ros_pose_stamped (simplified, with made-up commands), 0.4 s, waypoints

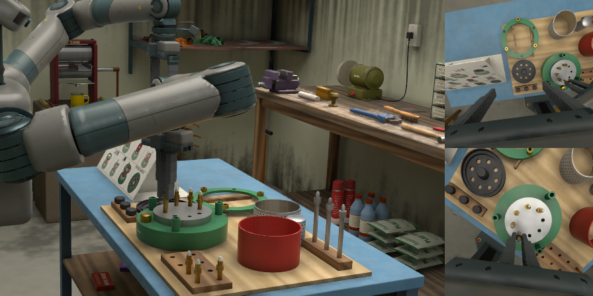R 469 4 131, 0 0 -100, 50 -87 0, 15. L 546 261 325, 0 0 -100, 0 -100 0, 128. Base. Camera -116 -1632 646, 40 89 -22, 92 -40 4
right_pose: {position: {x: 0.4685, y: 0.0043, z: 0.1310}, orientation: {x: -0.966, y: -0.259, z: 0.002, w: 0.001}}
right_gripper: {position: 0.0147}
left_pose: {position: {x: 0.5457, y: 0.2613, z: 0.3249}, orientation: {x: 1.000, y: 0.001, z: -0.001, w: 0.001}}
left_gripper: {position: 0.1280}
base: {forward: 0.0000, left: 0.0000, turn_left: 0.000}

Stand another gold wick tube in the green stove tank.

right_pose: {position: {x: 0.4681, y: 0.0045, z: 0.1206}, orientation: {x: -0.966, y: -0.259, z: 0.001, w: 0.001}}
right_gripper: {position: 0.0076}
left_pose: {position: {x: 0.5458, y: 0.2611, z: 0.3249}, orientation: {x: 1.000, y: 0.001, z: -0.001, w: 0.000}}
base: {forward: 0.0000, left: -0.0001, turn_left: 0.000}
